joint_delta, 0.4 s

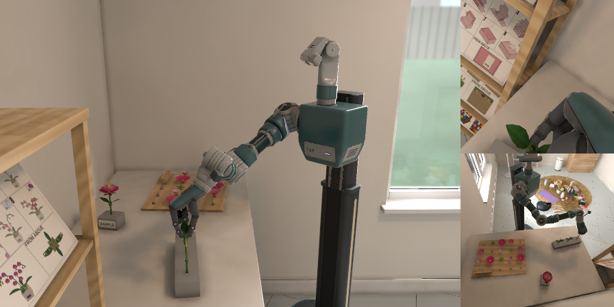R joints 62 5 -43 68 11 -91 70, 722 -9 178, 11 17 -98, 84 -54 0, 1, tips 15 35 124, 16 56 125, 7 45 63, -10 43 56, -22 41 51. Torso joints 698. Base. Camera 1376 856 727, -67 -69 -28, -72 69 0

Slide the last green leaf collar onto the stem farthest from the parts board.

R494500499498497506502499t502512496i502489496r500500500l501500501 B500500500
